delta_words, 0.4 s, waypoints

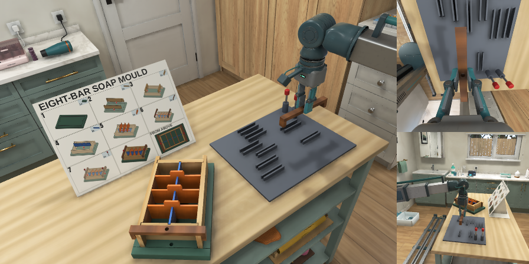R 269 505 704, 0 100 0, -50 0 87, 17. Base. Camera 657, -6 63 77, 99 10 0

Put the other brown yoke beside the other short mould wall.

R left 150 up 19 near 40 cw 14 close 17 B500500500
